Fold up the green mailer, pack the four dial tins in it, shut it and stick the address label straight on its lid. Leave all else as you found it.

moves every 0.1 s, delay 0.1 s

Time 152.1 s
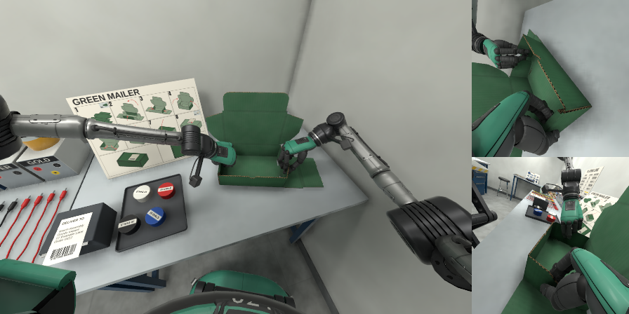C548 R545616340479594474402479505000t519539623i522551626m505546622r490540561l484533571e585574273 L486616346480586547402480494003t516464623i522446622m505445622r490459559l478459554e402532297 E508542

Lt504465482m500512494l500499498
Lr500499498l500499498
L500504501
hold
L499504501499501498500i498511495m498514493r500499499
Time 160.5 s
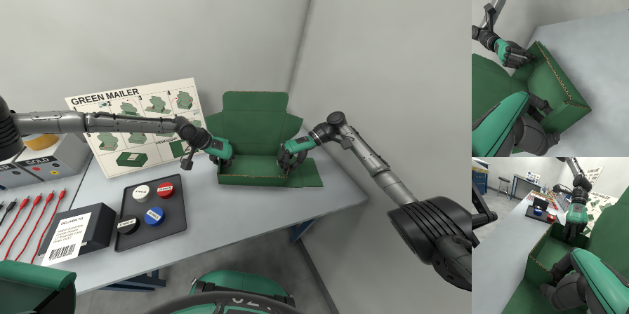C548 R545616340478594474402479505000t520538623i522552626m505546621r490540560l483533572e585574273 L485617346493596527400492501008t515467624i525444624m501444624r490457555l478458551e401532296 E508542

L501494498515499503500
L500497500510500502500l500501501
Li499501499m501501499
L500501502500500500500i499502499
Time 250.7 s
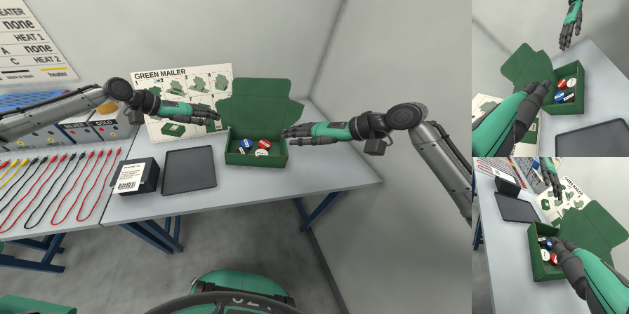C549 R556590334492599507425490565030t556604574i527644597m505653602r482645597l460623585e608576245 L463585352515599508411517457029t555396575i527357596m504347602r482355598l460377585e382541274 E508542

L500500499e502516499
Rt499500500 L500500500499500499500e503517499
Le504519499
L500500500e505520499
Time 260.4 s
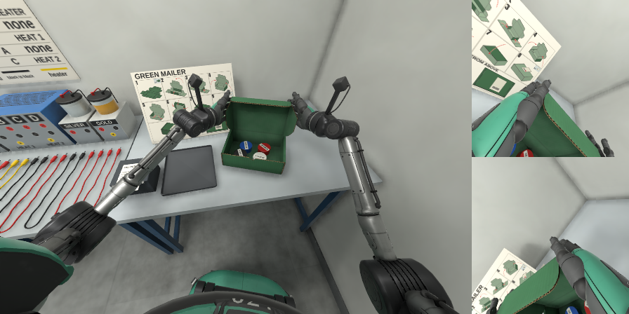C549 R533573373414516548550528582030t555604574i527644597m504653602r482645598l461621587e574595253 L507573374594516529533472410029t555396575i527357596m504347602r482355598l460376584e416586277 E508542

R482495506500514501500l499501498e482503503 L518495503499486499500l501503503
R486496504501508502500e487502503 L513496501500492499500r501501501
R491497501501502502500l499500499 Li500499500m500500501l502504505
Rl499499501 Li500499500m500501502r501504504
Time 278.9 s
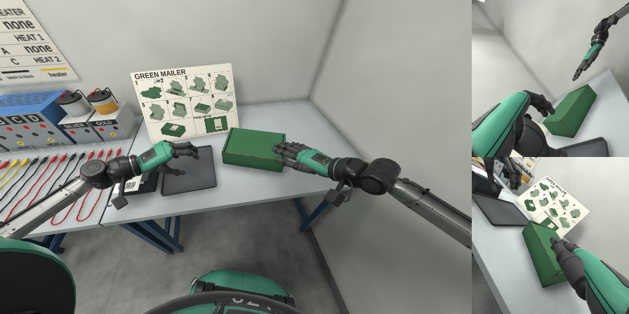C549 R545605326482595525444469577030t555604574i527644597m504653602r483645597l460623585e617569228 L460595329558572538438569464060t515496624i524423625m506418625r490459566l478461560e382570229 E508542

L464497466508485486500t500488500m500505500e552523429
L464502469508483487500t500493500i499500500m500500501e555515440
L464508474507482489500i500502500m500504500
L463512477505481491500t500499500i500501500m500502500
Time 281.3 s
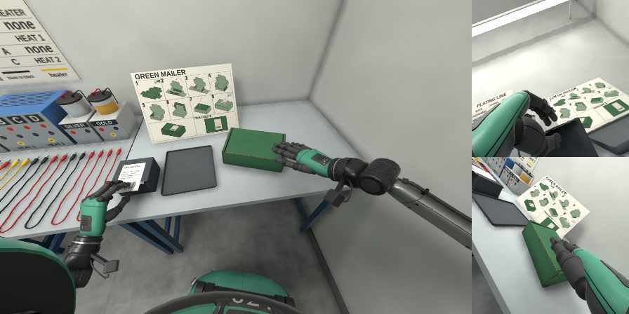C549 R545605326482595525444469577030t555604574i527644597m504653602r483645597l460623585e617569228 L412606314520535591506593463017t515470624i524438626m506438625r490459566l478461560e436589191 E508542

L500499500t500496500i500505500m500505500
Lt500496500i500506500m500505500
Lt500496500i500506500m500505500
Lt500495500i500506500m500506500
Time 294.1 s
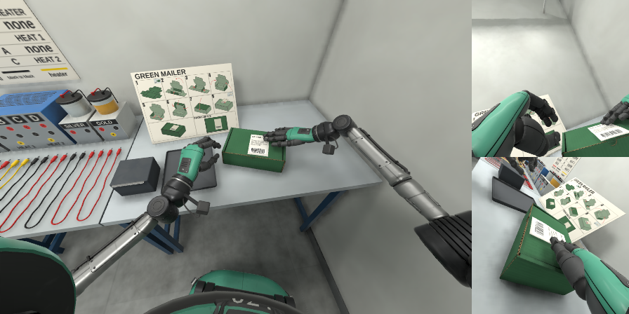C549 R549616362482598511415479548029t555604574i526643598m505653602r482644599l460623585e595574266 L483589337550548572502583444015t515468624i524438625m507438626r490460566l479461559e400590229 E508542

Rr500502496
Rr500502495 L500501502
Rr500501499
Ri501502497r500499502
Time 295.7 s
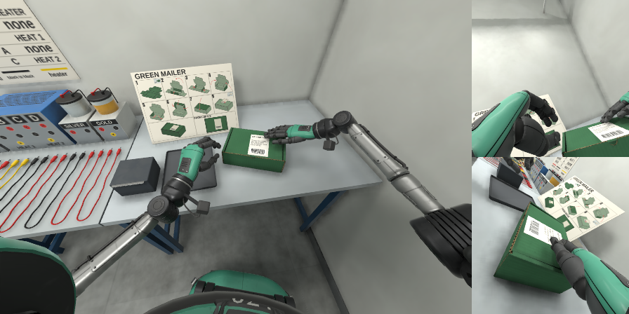C549 R550615364483598510415480548029t555604574i527644597m504651605r482645598l460623585e593573268 L483589337550548572503583444015t515468624i524438625m507438626r490460566l479461559e400591229 E508542

Rm497495504
R502500499m497496503
R502492498m497497503
R497490491499501500500m498496504
R488494482501501503500m501501500
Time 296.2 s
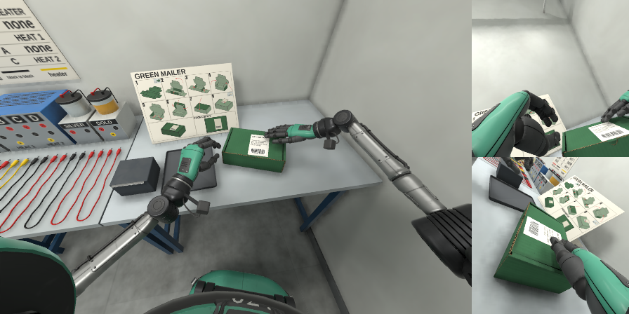C549 R550614363484598510415481549028t555604574i527644597m502649606r482645598l460623585e594572268 L483589337550548572503583444015t515468624i524438625m507438626r490460566l479461559e400591229 E508542

R482499475503501505500m503504496e514510477
R480501473503500506500m503505495e514510475
R480505471503500507500
R481509468504500508500m501502498
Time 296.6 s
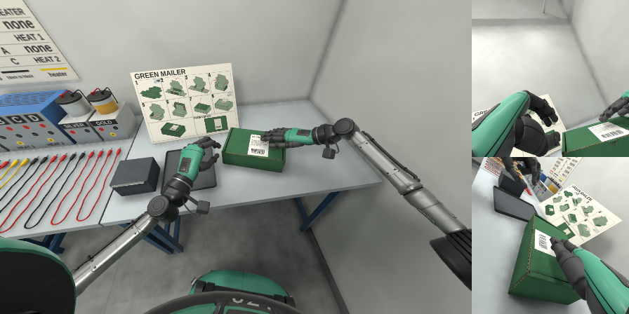C549 R544612354478597513416475549029t555604574i527644597m504652604r482645598l460623585e599576259 L483589337550548572503583444015t515468624i524438625m507438626r490460566l479461559e400591229 E508542

R485513472503500506500
R492516483501500503500
R497515494
R500511500
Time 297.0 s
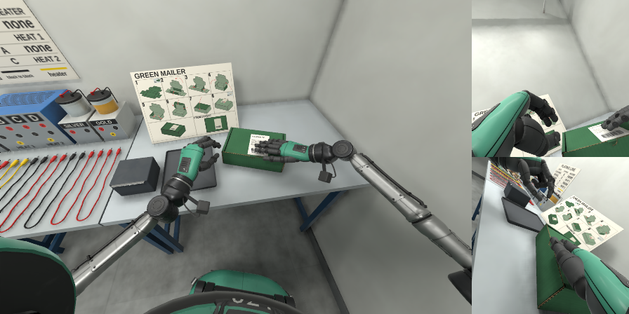C549 R537617344471594518419466548030t555604574i527644597m504654602r482645598l460623585e602581248 L483589337550548572502583444015t515468624i524438625m507438626r490460566l479461559e400590229 E508542

R501506504
R502503507r500501499
R502505507
R501508505i500500499r499501499
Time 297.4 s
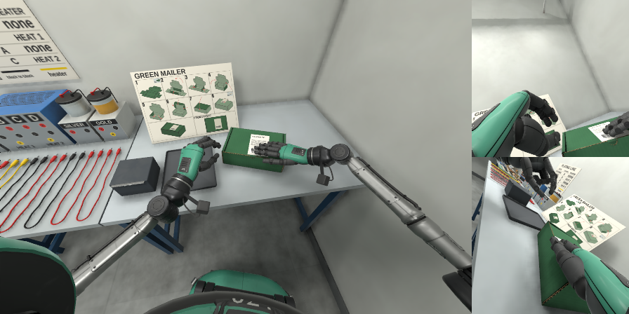C549 R537620345470594518419465547031t555604574i527644597m505655601r483646596l460623585e601582249 L483589337550548572503583444015t515468624i524438625m507438626r490460566l479461559e400590229 E508542

R500509502m498498502r499499500
R500507501i499499501
Rm497496505
Rm497495505r499497503
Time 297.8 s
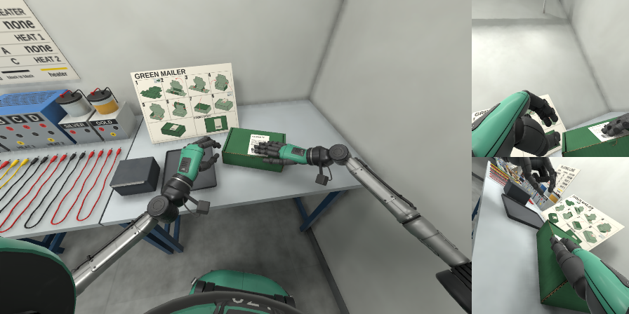C549 R537621346469593519419464547032t555604574i528645594m506656598r482648594l460624584e599583250 L483589337550548572503583444015t515468624i524438625m507438626r490460566l479461559e400591229 E508542

Ri498498503m497495506r499495505
R501499500i498497504m497494507r499495506
R501487500m497495506
R501482512i499497503m498494506
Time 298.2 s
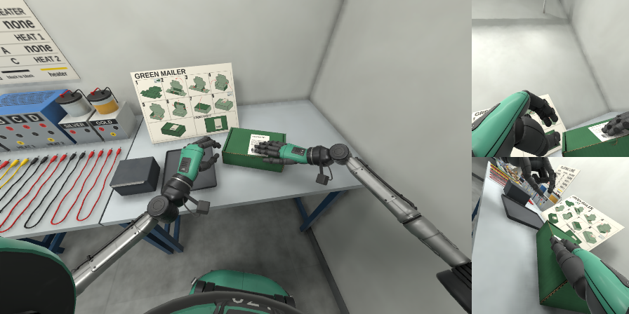C549 R537620346469593519419464547030t555604574i526644597m504654601r482645597l460623585e600582249 L483589337550548572503583444015t515468624i524438625m507438626r490460566l479461559e400590229 E508542

R501484532i500499500m500498502r501500501
R500495535i501501499m502502498r501502499
R499508522r501502498
R499516508
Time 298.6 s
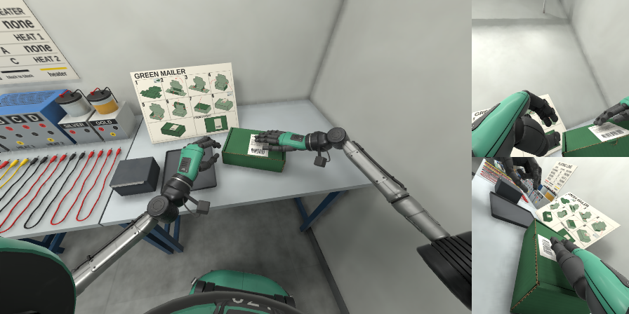C549 R538616357470594517419466548029t555604574i526643597m503652604r482645598l460623585e595580258 L483589337550548572503583444015t515468624i524438625m507438626r490460566l479461559e400590228 E508542

R500516501
R500513499
R500511499i500500499
Ri500499501r500497503
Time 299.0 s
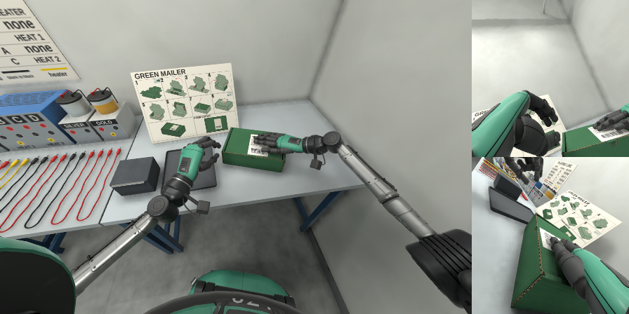C549 R537621359469593519420464547032t555604574i527645595m504656598r482647594l460623585e592581260 L483589337550548573502583444015t515468624i524438625m507438626r490460566l479461559e400591229 E508542

Ri500498502m500497504r500497504
hold
Ri500497504m500496505
Rm500495507r500495506
R500495499i500496504m500494507 L497499499t500505500i500495500m499494500
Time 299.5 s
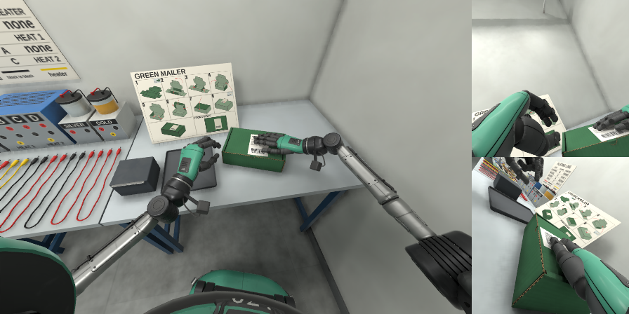C549 R537621359468593519420463547032t555604574i527646594m504657598r483648594l460624584e592582260 L483589337550548572502583444015t515468624i524438625m507438626r490460566l479461559e400591229 E508542

R501477499i500496505m500494507l501499501 L491496497t500511500i500489500m499489500
R505464493498502497500m500494506r500495505e519485497 L486493494t500516500i500484500m500484500
R512462482499504498500i500501499m500500499r499500500 L483491493t500513500i500487500m500487500
R519471472499507498500m500502497r500502498 L483491493t500508500
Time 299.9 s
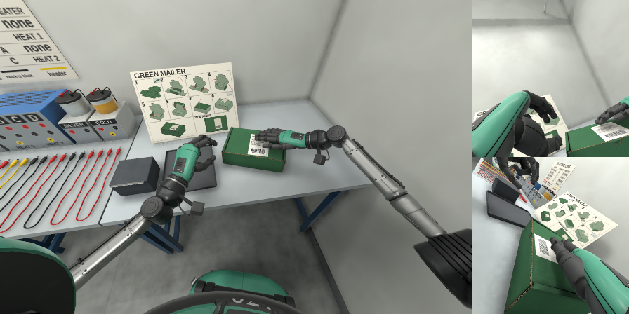C549 R538613357471594518420466549028t555604574i527642599m504650605r483643600l460623585e596579258 L479588336550548572502583444034t515478624i524429625m506428626r490460566l479461559e397588226 E508542

R524481466498509498500m500503496r500503497 L485492494
R525487463497509499500i500501499m500502498l499500500 L485492495e493490488
R526489463497509499500 L485492495e494490487
R526489463498510498500 L485493495e495490488
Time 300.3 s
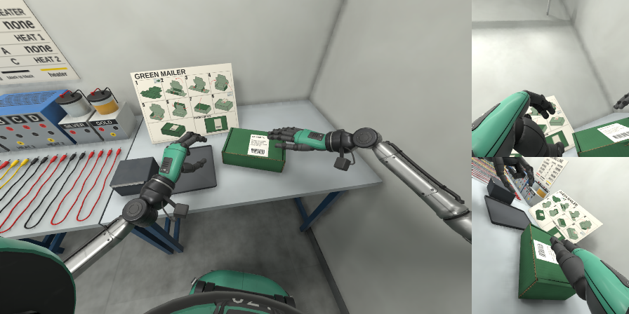C549 R548603343475595520425469559029t555604574i527643597m504653602r482645598l461623585e610573244 L472584333550548572502583444049t515485624i524421625m506421626r490460566l479461559e393583222 E508542

R526488462498510498500 L485492495e496491487
R526488462498509498500 L485492495e498492486
R527488463498509498500 L485492495e499492486
R520491471498507499500 L489494496e500494489
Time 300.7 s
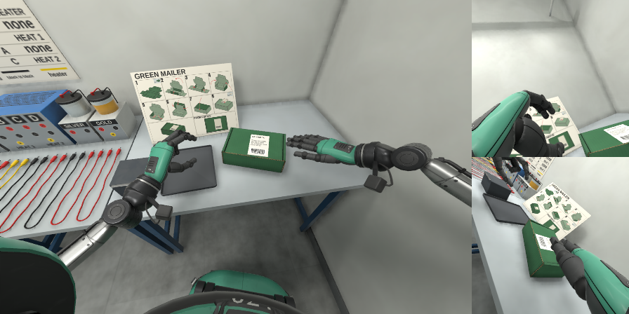C549 R559598327481596521434472570030t555604574i527644597m504653602r482645598l460623585e622559226 L466581331550548572502583444050t515486624i524421625m506421626r490460566l479461559e391578216 E508542

R509496486 L495497498e501498494
Le501500499
hold
hold
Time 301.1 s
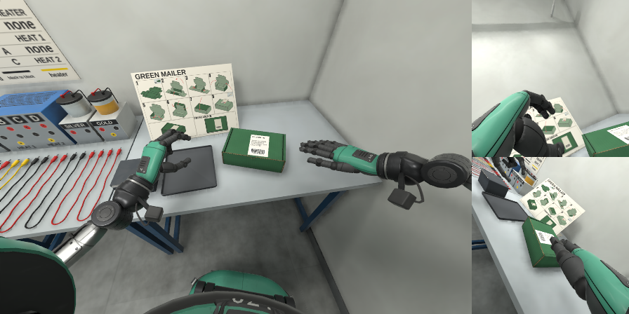C549 R565596320483596521438473574030t555604574i527644597m504653602r482645598l460623585e627544219 L463579330550548572502583444050t515486624i524421625m506421626r490460566l479461559e391577213 E508542

hold
hold
L500499499
R501500499 L500499499
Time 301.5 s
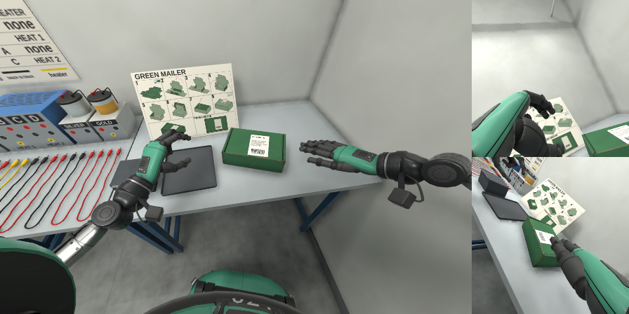C549 R565596320483596520438474574030t555604574i527644597m504653602r482645598l460623585e626544219 L463579330550548572502583444050t515486624i524421625m506421626r490460566l479461559e391577213 E508542

hold
hold
hold
hold
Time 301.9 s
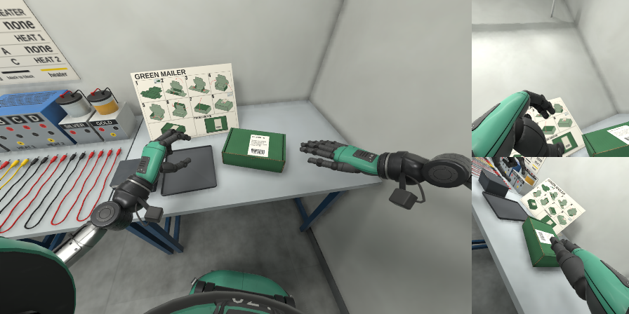C549 R565596319483596520438474574030t555604574i527644597m504653602r482645598l460623585e626543219 L463579330550548572502583444050t515486624i524421625m506421626r490460566l479461559e391577213 E508542

hold
hold
hold
hold
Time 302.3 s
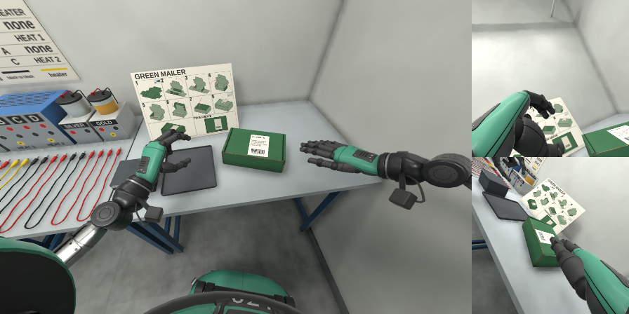C549 R565596319483596520438474574030t555604574i527644597m504653602r482645598l460623585e626543219 L463579330550548572502583444050t515486624i524421625m506421626r490460566l479461559e391577213 E508542

hold
hold
hold
hold
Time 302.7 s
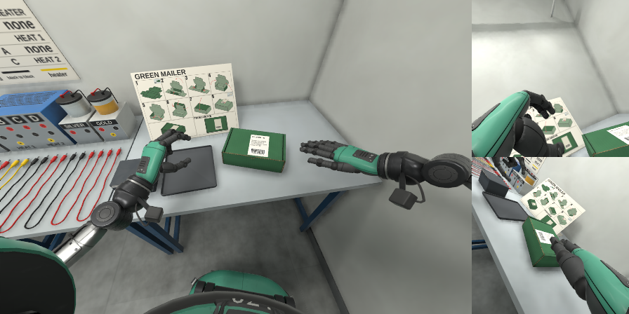C549 R565596319483596520438474574030t555604574i527644597m504653602r482645598l460623585e626543219 L463579330550548572502583444050t515486624i524421625m506421626r490460566l479461559e391577213 E508542

done
